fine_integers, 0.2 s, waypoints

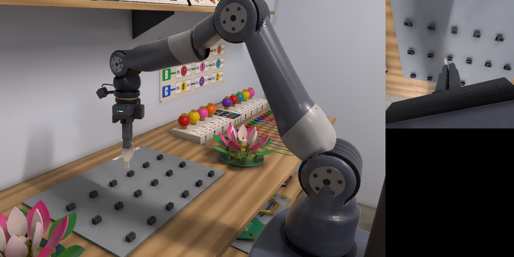R 588 59 165, -3 6 -100, 45 -89 -7, 3. Base. Camera -26 664 525, 51 -79 -34, -83 -56 4
58788,5883,16496,-29933,-7167,223,313,0,0,0

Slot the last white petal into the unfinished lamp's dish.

57223,2433,17243,-30669,-2648,199,16,1,0,-1
